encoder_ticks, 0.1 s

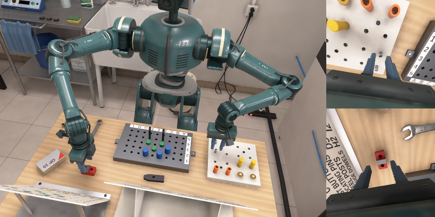R joints 102 33 -125 76 -72 66 -54, 552 -239 45, 0 0 -100, -100 0 0, 49. L joints 66 66 -78 124 -103 87 -122, 361 264 40, 0 0 -100, 3 -100 0, 26. Torso joints 419. Base. Camera 1059 107 874, -72 -9 -68, -16 99 5
3211,2424,627,2910,1228,2798,1432,49,2798,2800,1159,3456,871,3038,665,26,419,0,0,2048

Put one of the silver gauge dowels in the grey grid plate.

3210,2423,628,2910,1228,2798,1432,49,2791,2796,1155,3451,861,3030,666,26,419,0,0,2048
